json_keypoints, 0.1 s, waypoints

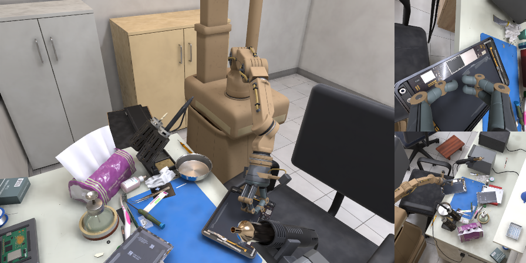R 541 -298 761, 46 -44 -77, 8 -85 53, 6, tips 0 -11 108, 10 9 109, -10 10 109. Camera 892 -659 1337, -73 40 -55, 49 87 0
{"arm": {"points": [485.0, -245.6, 853.7, 539.7, -287.1, 754.4, 541.8, -309.1, 768.1], "thumb": [0.0, -10.9, 108.3], "index": [9.7, 9.2, 108.8], "middle": [-9.7, 9.7, 109.1]}}

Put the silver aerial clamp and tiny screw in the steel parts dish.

{"arm": {"points": [493.8, -249.8, 853.2, 552.0, -287.9, 754.6, 555.0, -310.7, 768.9], "thumb": [0.0, -10.9, 107.6], "index": [9.7, 9.0, 108.9], "middle": [-9.7, 9.3, 109.2]}}
